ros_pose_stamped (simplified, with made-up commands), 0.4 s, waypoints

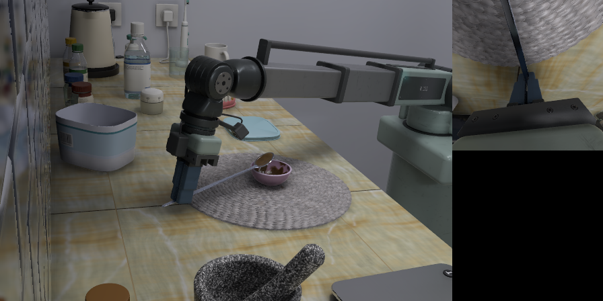R 917 465 939, 20 8 -98, -36 93 0, 8. Camera 1123 1359 1397, -28 -88 -37, -96 28 6
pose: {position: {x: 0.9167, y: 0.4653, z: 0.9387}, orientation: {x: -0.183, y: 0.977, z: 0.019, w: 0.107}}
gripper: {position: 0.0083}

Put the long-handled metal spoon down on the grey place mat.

pose: {position: {x: 0.9157, y: 0.4646, z: 0.9252}, orientation: {x: -0.185, y: 0.978, z: 0.017, w: 0.095}}
gripper: {position: 0.0000}
